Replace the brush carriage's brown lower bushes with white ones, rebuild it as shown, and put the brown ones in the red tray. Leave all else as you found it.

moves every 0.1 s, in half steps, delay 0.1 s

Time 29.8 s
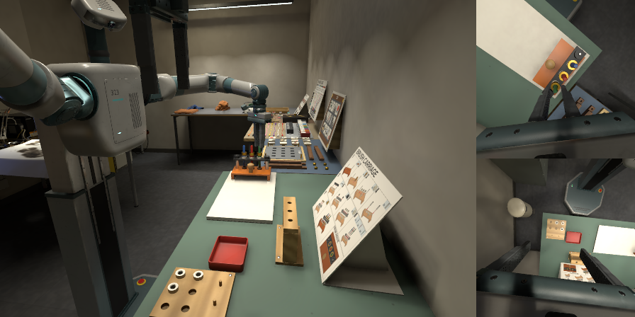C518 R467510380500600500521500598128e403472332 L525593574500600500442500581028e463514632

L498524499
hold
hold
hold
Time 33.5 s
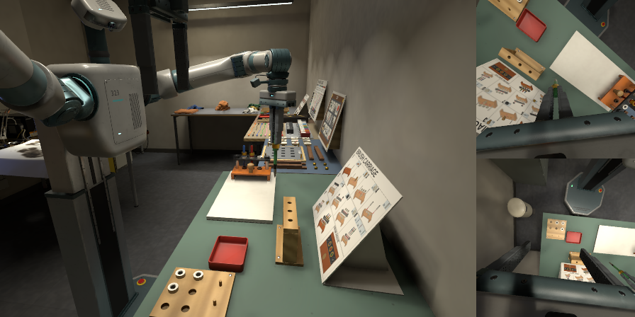C518 R467511380500600500521500598128e403473332 L532561471499600501442499581011e505493555

L505498351e492508344
L505498351e483512340
L505498351e473516338
L506498351e461518331
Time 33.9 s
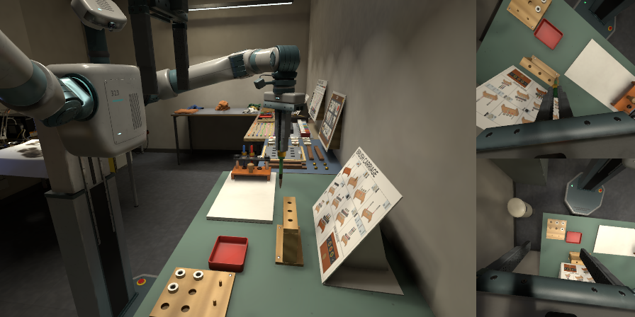C518 R467511380500600500521500598128e403473332 L533561450499600501442499581011e505493530

L507502356e450524326
L506516375e446530346
L503532402
L501544438
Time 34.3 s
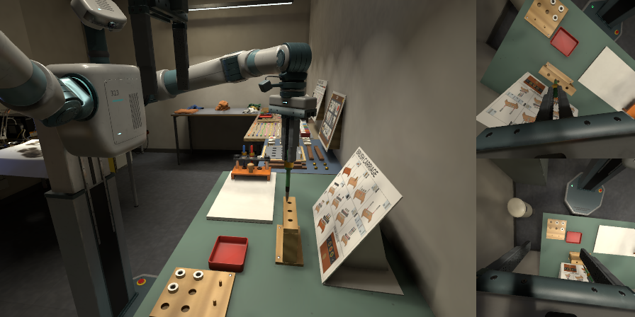C518 R467511380500600500521500598128e403472332 L534562426499600501442499581011e499496504

L502544468
L502530490
L500516500
hold
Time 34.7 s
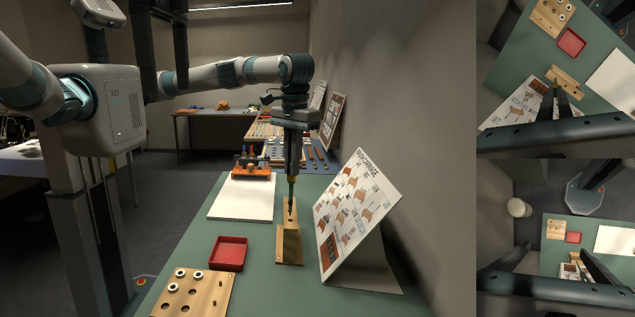C518 R467510380500600500521500598128e404472333 L535569418500600500442500581011e495502494

hold
hold
hold
hold
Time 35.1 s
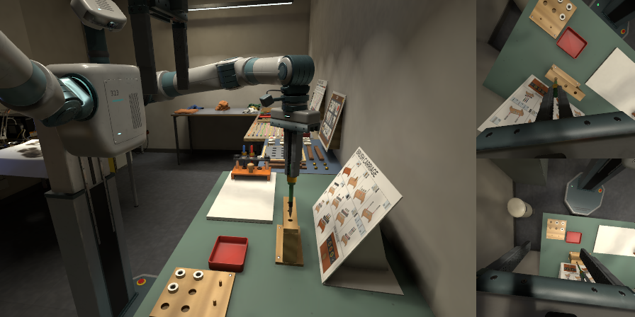C518 R467510380500600500521500598128e403472332 L535570418500600500442500581011e495502494

hold
L498496506
L497496507
hold
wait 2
